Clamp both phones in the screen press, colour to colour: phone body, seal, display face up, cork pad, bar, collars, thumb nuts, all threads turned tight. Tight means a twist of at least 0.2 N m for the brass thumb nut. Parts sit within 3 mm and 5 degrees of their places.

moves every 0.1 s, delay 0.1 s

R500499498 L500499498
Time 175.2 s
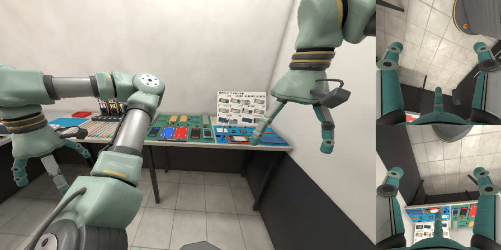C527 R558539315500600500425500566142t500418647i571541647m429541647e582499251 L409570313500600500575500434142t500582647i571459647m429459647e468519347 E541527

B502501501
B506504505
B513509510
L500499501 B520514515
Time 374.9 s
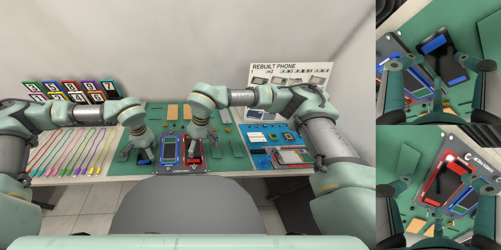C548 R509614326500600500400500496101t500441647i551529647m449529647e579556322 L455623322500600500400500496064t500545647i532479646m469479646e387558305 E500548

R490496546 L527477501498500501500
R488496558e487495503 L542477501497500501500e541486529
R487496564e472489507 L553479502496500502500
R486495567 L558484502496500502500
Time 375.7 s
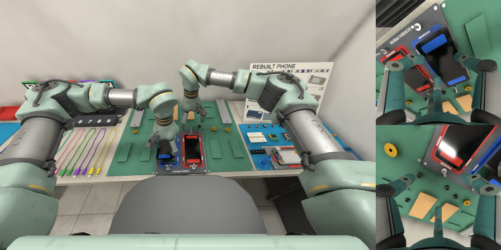C548 R501613364500600499400499496101t500441647i551529647m449529647e559551326 L480615323497600495400497496064t500545647i531479646m469479646e412554320 E500548

R488498552 L506506499
R490501545 L501504499
R492504536 L500503499
R495508528 L500502499
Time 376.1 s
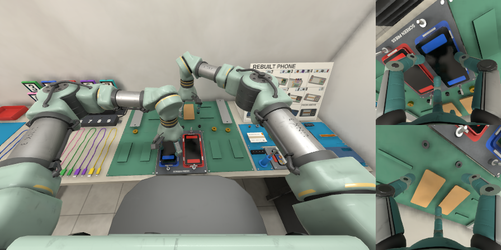C548 R497613380499600499400499496101t500441647i551529647m449529647e541551325 L482617323498600495400497496064t500545647i531479646m469479646e414555320 E500548

R497509517
R500509508
R501507501
hold
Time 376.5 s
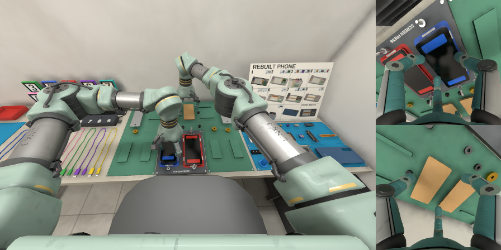C548 R498615384499600500400499496101t500441647i551529647m449529647e531553321 L483617322498600495400497496064t500545647i531479646m469479646e415555319 E500548

hold
hold
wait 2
R502505496 L501503498499501502500
R503511496500501499500 L502507497499501503500
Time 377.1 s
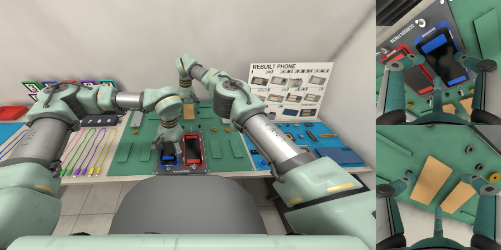C548 R496617386500600500400500496101t500441647i551529647m449529647e529554323 L481618323498600495400497496064t500545647i531479646m469479646e414556320 E500548

R503519496 L502509497499501503500
R503522496 L502507498
R502519496 L501504499500500501500
R502513496
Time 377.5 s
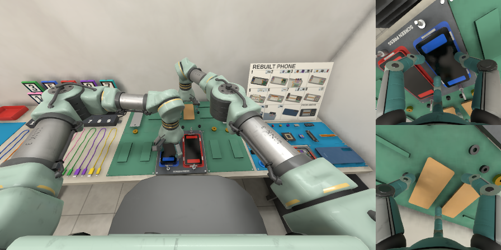C548 R496623386500600500400500497101t500441647i551529647m449529647e525558321 L482621322495600494400495497064t500545647i531479646m469479646e415557321 E500548

R501507496 L501500500
Re502504500
Re505502502 L501499501
Re508501503
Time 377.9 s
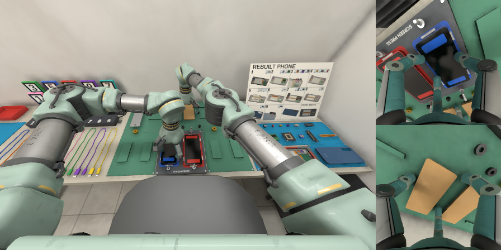C548 R496626386500600500400500497101t500441647i551529647m449529647e522560320 L482621322495600494400494497064t500545647i531479646m469479645e416557321 E500548

Re510501503 L501500500
Re510501503 L501500499501500500500
Re510501503
Re510501503
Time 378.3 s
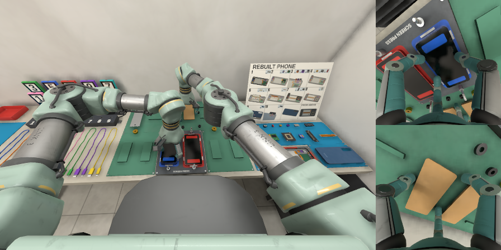C548 R496626386500600500400500497101t500441647i551529647m449529647e522560320 L482621323495600494400495497063t500545647i531479646m469479645e416557321 E500548

Re510501503
Re510501503
Re510501503
Re510501503
Re510501503
Re510501503
Re510501503
Lm504506499
Lt500493499i499504500m501504500
Lt500499500i506500501m494500501
Lt500503500i510497501m490497501
Li511497501m488497501
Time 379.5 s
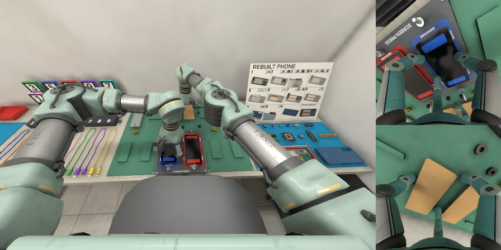C548 R496626386500600500400500497101t500441647i551529647m449529647e522560320 L482622323495600495400495497065t500545647i533479646m468479645e416557321 E500548

Lt500504500i508497500m488496501
Lt500502500i503499500m491497501
Lm492497501
L501500499501500500500m494497501
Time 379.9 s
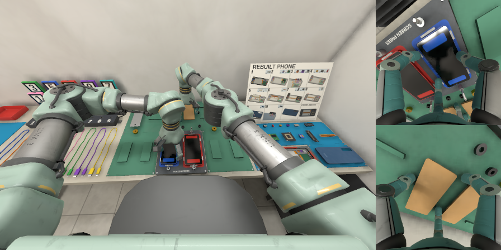C548 R496626386500600500400500497101t500441647i551529647m449529647e522560320 L482621323495600495400495497080t500548647i542476647m459477646e416557321 E500548

L500500499503500498500
L500501499505499495500m498498500
L501499498m503501500
L504499498m504501500
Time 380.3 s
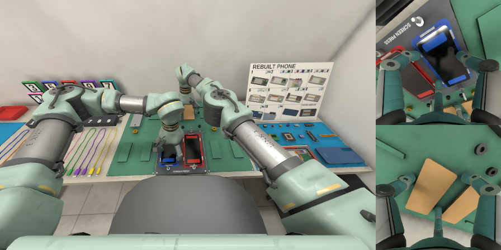C548 R496626386500600500400500497101t500441647i551529647m449529647e522560320 L482622323498600498400498496083t500548647i542476647m454474647e413558320 E500548

L506499499501500499500
L507499499m502501500
hold
hold
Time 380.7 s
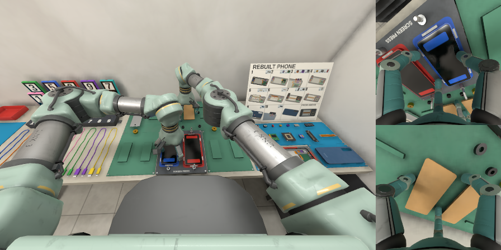C548 R496626386500600500400500497101t500441647i551529647m449529647e522560320 L483622323499600499400499496081t500549647i542476647m458476647e414559320 E500548

L500498499
L499496499
L499490499
L500484499
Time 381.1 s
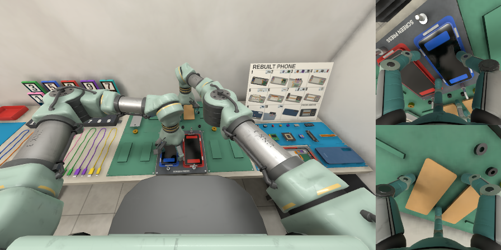C548 R496626386500600500400500497101t500441647i551529647m449529647e522560320 L483621323499600499400499496081t500549647i542476647m458476647e414558320 E500548

L500481499
L500483499
L500487499
L501491499
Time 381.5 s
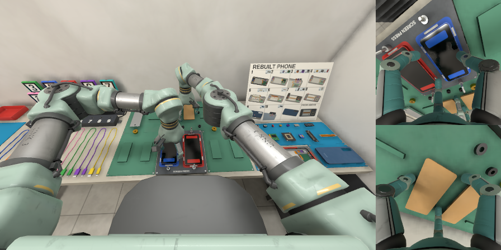C548 R496626386500600500400500497101t500441647i551529647m449529647e522560320 L483616323500600499400500496081t500549647i542476647m458476647e414555320 E500548

hold
hold
L501498499
hold
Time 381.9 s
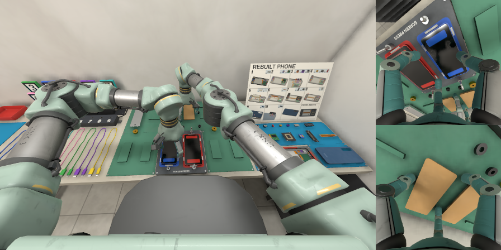C548 R496626386500600500400500497101t500441647i551529647m449529647e522560320 L483615323499600499400499496081t500549647i542476647m458476647e414554320 E500548

hold
Rt500509500i493496500m507496500 Lt500508500i507496500m493496500
Rt500512500i490494500m510494500 Lt500510500i509495500m491495500
Rt500511500i490494500m510494500 Lt500509500
Rt500506500i490494500m510494500
Rt500494500i499499500m501500500
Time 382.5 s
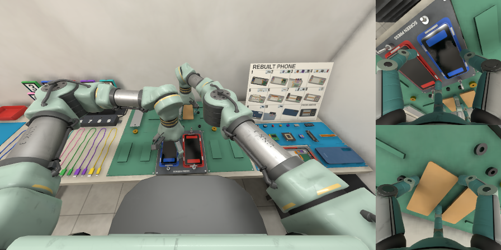C548 R496626386500600500400500497083t500450647i543525647m458525647e522560320 L483615323499600499400499496099t500558647i550471647m450471647e414554320 E500548

Rt500499499i496496499m503498499
Rt500502500i496495499m504497499
Rt500506500i492495499m508495499
Rt500507500i492495499 L499498503
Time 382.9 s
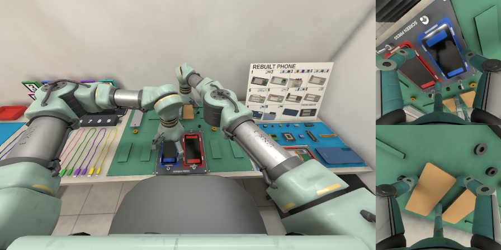C548 R496626386501600500400501497079t500448647i540523646m462522646e522560320 L483615323499600499400499496101t500559647i551471647m449471647e414554320 E500548

Rt500508499i492495499 L496498510
Ri494494499 L491496523
Rt500507499m502497499 L486495538
Ri496493499 L480494551
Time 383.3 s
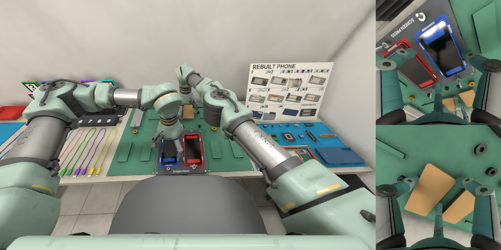C548 R496626386500600500400500497075t500449647i537524646m465521646e522560320 L481615327500600499400499496101t500559647i551471647m449471647e412553320 E500548

L477493559501500500500
R502494495e510497503 L475493563
R502486495e518492506 L474492565
R503476492e531486511 L475492563e503497502
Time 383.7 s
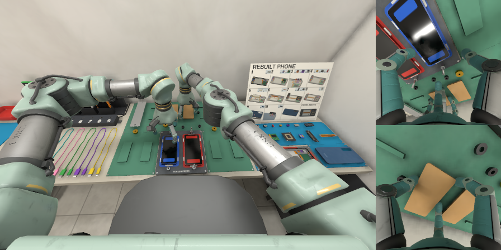C548 R496626386501600500400501497075t500448646i537523646m465521646e524559321 L474613346500600499400500496101t500559647i551471647m449471647e410550319 E500548

R503469487i496492499 L477493558e511494504
R503464481 L480492553501500500500e516491506
R504468472 L481494550
R504478462m500496500 L482496547
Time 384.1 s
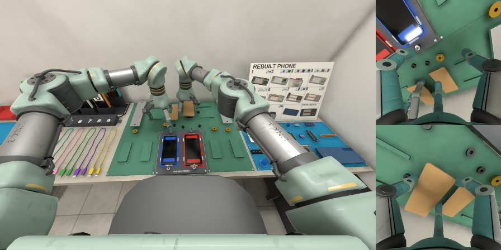C548 R498615382501600500400501498075t500448646i538522646m465521646e540550323 L468610364500600499400500497101t500559647i551471647m449471647e415546319 E500548

R504485454 L482497546
R504491444 L483498543
R504495436 L485501537
R505498429 L489504526
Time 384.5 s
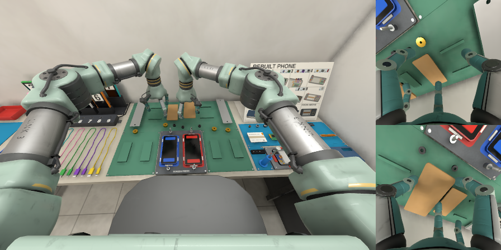C548 R499611368501600501400501498075t500448646i538522646m464520646e557548324 L462609379500600500400500497101t500559647i551471647m449471647e422546322 E500548

R505498426e535509498 L494505516
R505499425e531511497 L497504507
R504499426e524510497
R504501427
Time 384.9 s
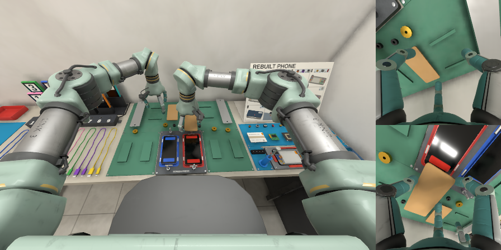C548 R500611345500600501400500498075t500448646i538522646m464520646e568550323 L460611385500600500400500497101t500559647i551471647m449471647e426547323 E500548

R504503430
R504508441
R503513455
R502515473
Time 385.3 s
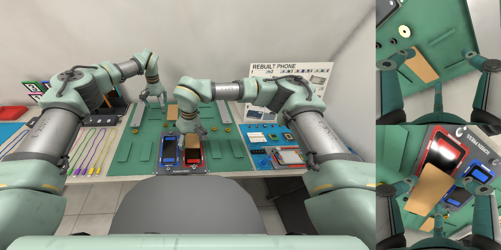C548 R500613325500600501400500497075t500448646i538522646m464520646e570554324 L458612386500600500400500496101t500559647i551471647m449471647e425548323 E500548

R501514486500499500500
R501510495
hold
R500502499
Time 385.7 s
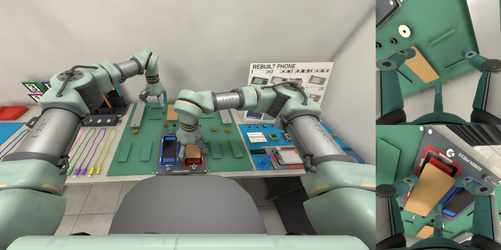C548 R500618320500600501400500496075t500448646i538522646m464520646e570557324 L458612386500600500400500496101t500559647i551471647m449471647e425548323 E500548

hold
hold
hold
hold
hold
